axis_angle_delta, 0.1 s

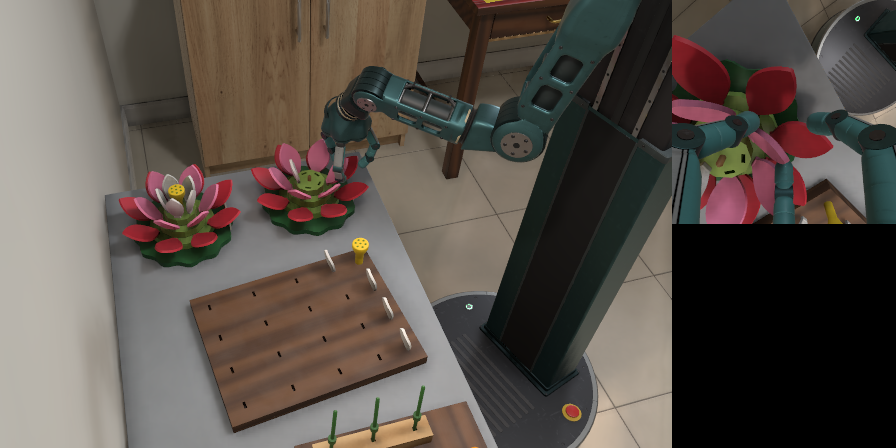R 274 -336 94, -5 1 -100, -15 99 2, 50, tips 0 -33 153, 27 16 152, -30 18 153. Base. Camera 913 504 1057, -40 -55 -74, -83 56 3

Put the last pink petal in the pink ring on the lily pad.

position: 0.4 0.4 1.8; rotation: 0.52 0.45 0.73 0.4; gripper: 5.7; thumb: 0.0 -0.4 0.0; index: 0.4 0.2 0.0; middle: -0.4 0.2 0.0
base: 0.0 0.0 0.0
